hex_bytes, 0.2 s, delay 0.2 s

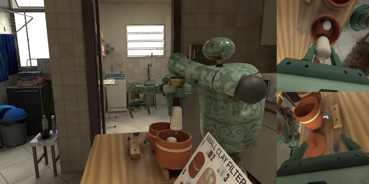R 8 379 1242, 25 66 -71, -97 14 -21, 110. L 159 239 797, 0 100 -1, 98 1 22, 47. Base. Camera 540, 0 18 98, 100 2 0

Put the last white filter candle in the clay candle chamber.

8008008008008008000007FB7FA93F81A80481CAB2800800800
